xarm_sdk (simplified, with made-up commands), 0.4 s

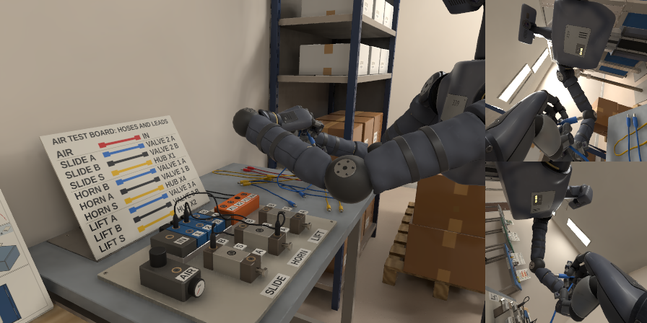R 452 -130 1031, 13 95 -29, -52 32 79, 14, tips 17 26 106, 17 68 108, 7 44 74, -10 40 66, -21 39 59. L 448 -84 1059, -35 -75 -56, 82 5 -58, 1, tips 17 -34 107, 19 -55 109, 6 -45 62, -10 -43 56, -22 -42 51. Base. Camera 448 938 1251, 18 -95 -25, -98 -19 0
right.set_servo_cartesian([451.7, -130.2, 1031.2, 110.3, 32.2, -176.8])
right.set_gripper_position(128)
right.move_thumb(17.4, 26.4, 106.3)
right.move_index(17.1, 68.0, 107.8)
right.move_middle(6.5, 43.7, 73.7)
right.move_ring(-9.9, 40.2, 65.8)
right.move_little(-21.4, 39.0, 59.2)
left.set_servo_cartesian([447.7, -84.1, 1059.2, -134.2, 36.5, 125.1])
left.set_gripper_position(6)
left.move_thumb(17.0, -34.3, 106.8)
left.move_index(18.9, -55.1, 108.9)
left.move_middle(6.4, -44.8, 62.4)
left.move_ring(-9.8, -42.7, 55.6)
left.move_little(-22.1, -42.0, 50.7)
base.move(0.0, 0.0, 0.0)

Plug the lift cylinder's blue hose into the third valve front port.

right.set_servo_cartesian([449.4, -148.7, 1022.2, 121.1, 22.4, -182.6])
right.move_thumb(17.2, 26.0, 106.3)
right.move_index(16.8, 68.0, 107.7)
right.move_middle(6.6, 43.7, 73.8)
right.move_ring(-10.0, 39.8, 65.2)
right.move_little(-21.2, 39.6, 58.4)
left.set_servo_cartesian([447.5, -84.2, 1058.9, -134.3, 36.4, 125.1])
left.set_gripper_position(0)
left.move_thumb(19.3, -49.0, 98.9)
left.move_index(21.9, -40.7, 99.5)
left.move_middle(6.4, -44.6, 63.0)
left.move_ring(-9.9, -42.2, 55.8)
left.move_little(-21.7, -42.0, 50.7)
